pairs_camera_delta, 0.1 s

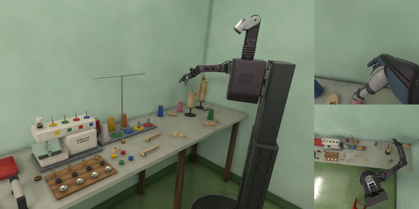R 231 -193 1778, -49 87 9, -45 -34 83, 51, tips 12 -4 105, 13 83 105, 5 36 62, -8 33 55, -18 33 50. Base. Camera 625, 5 -95 -30

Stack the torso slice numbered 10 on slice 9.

position x=-44 y=+25 z=-20 rotation rx=+0.1 ry=+2.5 rz=+0.2 grip=+1 thumb thumb_x=+0 thumb_y=+0 thumb_z=+0 index index_x=+0 index_y=+0 index_z=+0 middle middle_x=+0 middle_y=+0 middle_z=+0 ring ring_x=+0 ring_y=+0 ring_z=-1 little little_x=+0 little_y=+0 little_z=-1 | base forward=+0 left=+0 turn_left=+0.0
